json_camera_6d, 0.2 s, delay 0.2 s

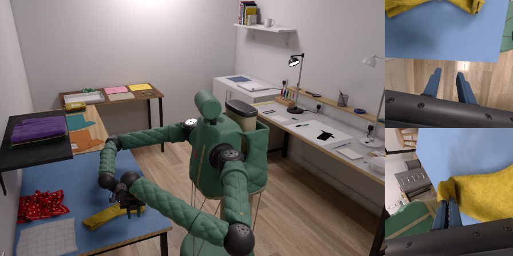R -289 399 1647, 76 60 23, -64 69 32, 4. L -268 399 1407, -4 84 55, 97 -10 22, 31. Base. Camera 1065, 0 -92 -40
{"right": {"position": [-0.289, 0.399, 1.647], "rotation": [-0.030, 0.396, -0.918, -0.644, 0.694, 0.320], "gripper": 0.004}, "left": {"position": [-0.268, 0.399, 1.407], "rotation": [-0.243, -0.537, 0.808, 0.969, -0.103, 0.223], "gripper": 0.031}, "base": [0.000, 0.000, 0.000]}

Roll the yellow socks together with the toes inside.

{"right": {"position": [-0.298, 0.405, 1.649], "rotation": [-0.031, 0.398, -0.917, -0.572, 0.745, 0.343], "gripper": 0.000}, "left": {"position": [-0.268, 0.399, 1.407], "rotation": [-0.243, -0.537, 0.808, 0.969, -0.103, 0.223], "gripper": 0.031}, "base": [0.000, 0.000, 0.000]}
